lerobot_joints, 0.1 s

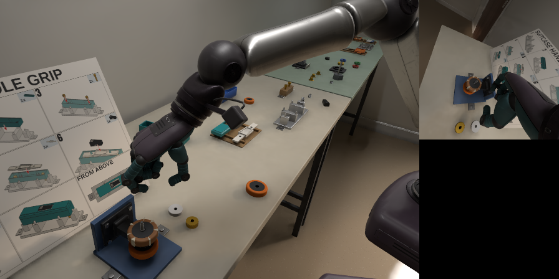R joints -26 42 50 74 -31 41 -1, 376 547 908, 0 0 -100, 25 97 0, 21, tips 17 21 106, 17 72 107, 7 43 73, -10 40 64, -22 39 58. Torso joints 516. Base. Camera 20 760 1263, 63 -58 -52, -64 -76 7
{"j1.pos": -26.0, "j2.pos": 41.8, "j3.pos": 49.7, "j4.pos": 74.3, "j5.pos": -30.9, "j6.pos": 40.7, "j7.pos": -0.8, "grip.pos": 22, "thumb_x.pos": 16.6, "thumb_y.pos": 21.3, "thumb_z.pos": 106.5, "index_x.pos": 16.9, "index_y.pos": 72.2, "index_z.pos": 107.4, "middle_x.pos": 6.5, "middle_y.pos": 43.3, "middle_z.pos": 73.3, "ring_x.pos": -9.6, "ring_y.pos": 40.4, "ring_z.pos": 64.1, "little_x.pos": -21.6, "little_y.pos": 39.2, "little_z.pos": 57.9, "t1.pos": 515.8, "forward.pos": 0.0, "left.pos": 0.0, "turn_left.pos": 0.0}

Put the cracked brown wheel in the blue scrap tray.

{"j1.pos": -34.3, "j2.pos": 44.4, "j3.pos": 46.5, "j4.pos": 68.4, "j5.pos": -33.4, "j6.pos": 42.4, "j7.pos": 3.6, "grip.pos": 23, "thumb_x.pos": 16.5, "thumb_y.pos": 21.2, "thumb_z.pos": 106.5, "index_x.pos": 16.5, "index_y.pos": 71.7, "index_z.pos": 107.4, "middle_x.pos": 6.5, "middle_y.pos": 43.3, "middle_z.pos": 74.2, "ring_x.pos": -9.7, "ring_y.pos": 40.4, "ring_z.pos": 65.6, "little_x.pos": -21.5, "little_y.pos": 39.5, "little_z.pos": 59.3, "t1.pos": 515.8, "forward.pos": 0.0, "left.pos": 0.0, "turn_left.pos": 0.0}
